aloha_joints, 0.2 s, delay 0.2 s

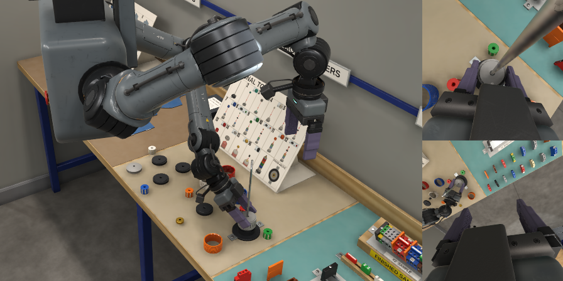R joints -34 137 45 112 -75 34 147, 446 -295 488, 0 0 -100, 0 -100 0, 94. L joints 65 13 -127 93 0 -47 101, 432 -61 60, 55 -40 -73, -59 -81 -1, 54. Torso joints 579. Base. Camera -47 -1212 1160, 24 80 -55, 96 -28 3
[1.137, 0.235, -2.213, 1.623, -0.004, -0.818, 1.768, 0.58, -0.589, 2.383, 0.778, 1.952, -1.303, 0.596, 2.568, 1.00, 0.579, 0.000, 0.000, 0.000]

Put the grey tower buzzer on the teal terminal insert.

[1.100, 0.242, -2.192, 1.596, 0.017, -0.806, 1.720, 0.72, -0.589, 2.383, 0.778, 1.952, -1.303, 0.597, 2.567, 1.00, 0.578, 0.000, 0.000, 0.000]
